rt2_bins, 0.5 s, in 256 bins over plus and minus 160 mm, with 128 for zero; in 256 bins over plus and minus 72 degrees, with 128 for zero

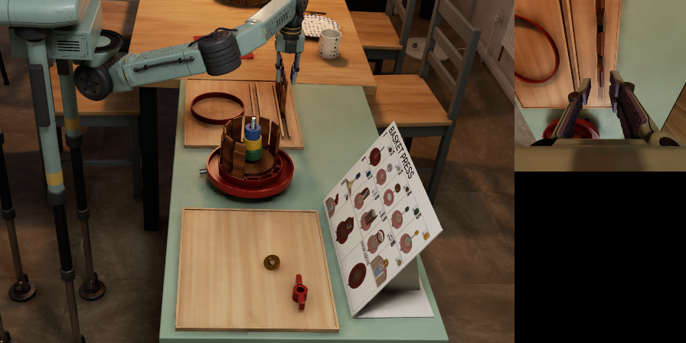R 759 193 158, 0 0 -100, 100 2 0, 31. Base. Camera 525 -1712 1187, 7 80 -59, 100 -4 7

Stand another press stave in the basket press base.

0 128 128 95 128 128 128 189 128 128 128
